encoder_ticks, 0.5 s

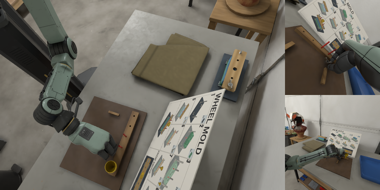R joints 111 16 97 37 -71 -59, -8 -613 33, -2 -36 -93, 58 -76 28, 2, tips 19 41 149, 21 71 150, 8 53 89, -13 48 80. Torso joints 588. Base. Camera 120 -783 714, 13 39 -91, 85 -52 -10
3309,2228,3147,2474,1236,1371,2,19,41,149,21,71,150,8,53,89,-13,48,80,588,0,0,2048

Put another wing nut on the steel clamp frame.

3306,2231,3143,2473,1239,1372,0,20,51,147,22,62,149,8,53,89,-13,49,80,588,0,0,2048
